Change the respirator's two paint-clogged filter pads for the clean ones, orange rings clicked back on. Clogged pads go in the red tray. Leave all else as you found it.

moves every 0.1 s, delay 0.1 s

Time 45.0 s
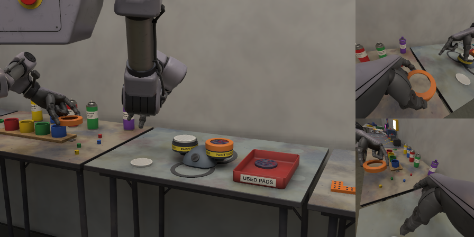C514 R460599626459589482467503594069t515490624i526603625m505544574r489540566l473538559e475559532 L403598631552578464450494414053t516498624i525406626m505455562r488457556l472460551e368555548

R454500518495505511500
R458500516495505510500
R468501512496504508500
R479501509497503506500
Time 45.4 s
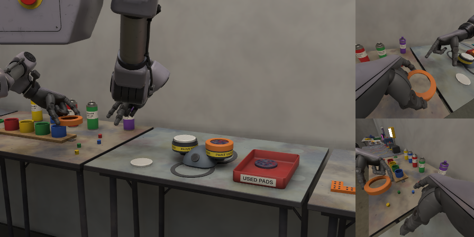C514 R441599633444580478472506596069t515490624i526603625m505544574r489540566l473538559e468553539 L403598631552578464450494414053t516498624i525406626m505455562r488457556l472460551e368555548

R489500505
hold
hold
Lt505453491i495554488
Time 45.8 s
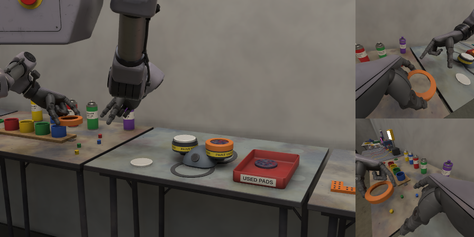C514 R437599635441577478474507596069t515490624i526603625m505544574r489540566l473538559e466551542 L403598631552578464450494414053t516498624i525406626m505455562r488457556l472460551e368555548

hold
hold
Lt506455493i496551490 B500500497
Lt506458494i496549492 B500498488
